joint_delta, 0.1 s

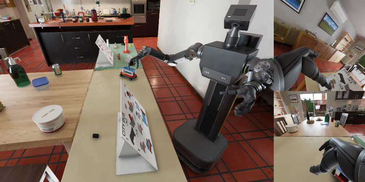R joints -24 51 54 104 72 -64 40, 417 -559 930, 49 46 -75, 70 -71 2, 37, tips 13 5 104, 12 73 106, 5 36 62, -8 34 55, -18 33 50. L joints 35 58 -20 142 18 -79 136, 515 232 1096, 81 -55 -23, -56 -83 1, 81, tips 13 10 103, 18 -89 104, 3 -89 105, -11 -90 102, -24 -88 86. Torso joints 636. Base. Camera 1058 364 1425, -49 -67 -55, -80 60 -1

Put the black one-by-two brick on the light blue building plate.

R530543433477557512416501t500500500i500500499m500500499r500500500l500500500 L500500500500500500500500 B500500500
